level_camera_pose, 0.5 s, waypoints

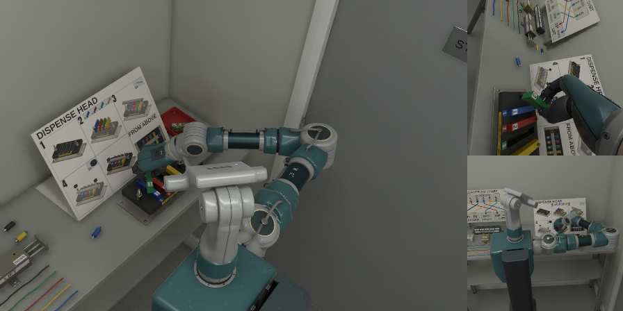R -107 1188 1013, -15 94 31, -96 -6 -27, 10, tips 15 34 124, 24 59 125, 7 59 125, -10 43 56, -22 41 51. Base. Camera 1331, 9 73 68, 99 -12 0
R473797503485594531404494473010t500500500i500500500m500500500r500500500l500500500 B500500500

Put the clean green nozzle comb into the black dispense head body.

R482799518471594520435496424000t502526490i498487495m499487494
